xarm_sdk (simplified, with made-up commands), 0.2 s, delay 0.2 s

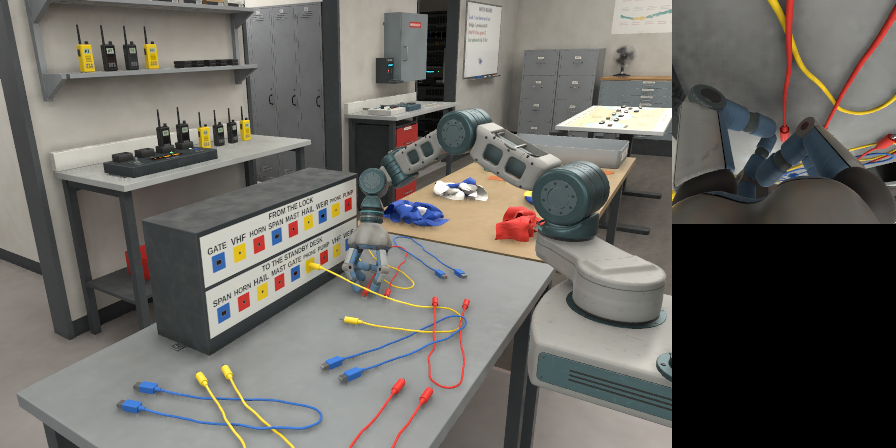R 607 -65 11, -15 40 -91, -89 34 30, 34, tips 0 -25 127, -23 0 99, 0 29 157, -29 0 157. Base. Camera -8 963 571, 54 -78 -31, -83 -56 -2
arm.set_servo_cartesian([607.4, -64.8, 10.5, 161.6, 17.4, -116.8])
arm.set_gripper_position(182)
arm.move_thumb(0.0, -24.6, 126.9)
arm.move_index(-23.4, 0.0, 98.5)
arm.move_middle(0.0, 28.8, 157.2)
arm.move_ring(-28.6, 0.0, 157.0)
base.move(0.0, 0.0, 0.0)

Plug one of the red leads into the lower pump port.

arm.set_servo_cartesian([607.3, -65.1, 10.8, 161.7, 17.4, -116.7])
arm.set_gripper_position(96)
arm.move_thumb(0.0, -24.7, 127.0)
arm.move_index(-23.4, 0.0, 98.4)
arm.move_middle(0.0, 11.2, 152.9)
arm.move_ring(-11.5, 0.0, 152.6)
